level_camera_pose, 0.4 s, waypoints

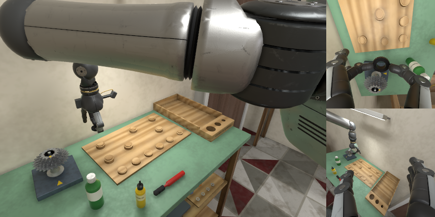R 352 66 749, -92 28 28, 19 -31 93, 126, tips 0 -75 145, 23 74 147, 0 74 147, -23 74 147. L -245 423 603, 0 100 0, 57 0 -82, 32, tips 0 27 129, 23 -79 145, 0 -23 131, -23 -78 144. Base. Camera 603, 1 49 87, 100 -2 0
R588517437408528528519469593126t500500500i500500500m500500500r500500500 L439606401500600500557500418032t500500500i500500500m500500500r500500500 B500500500

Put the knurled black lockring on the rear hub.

L412609385500600500557500418017t500495498m500508497
